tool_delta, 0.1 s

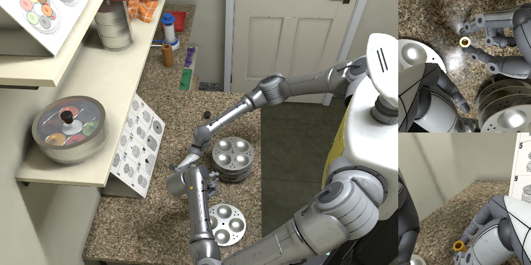R -81 1211 705, 24 63 -74, -95 0 -31, 4, tips 16 35 134, 17 63 135, 7 47 72, -11 44 63. L 21 1141 719, 69 24 68, 5 -96 29, 3, tips 16 -36 134, 17 -65 136, 7 -47 80, -11 -44 71. Base. Camera 2141, -3 77 64, 100 4 0

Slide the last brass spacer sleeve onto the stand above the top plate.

R520472463496501504496t501514495i502487495m500500497r500501498 L500500500500500500500t500501500i500500500m500500500r500500500 B500500500
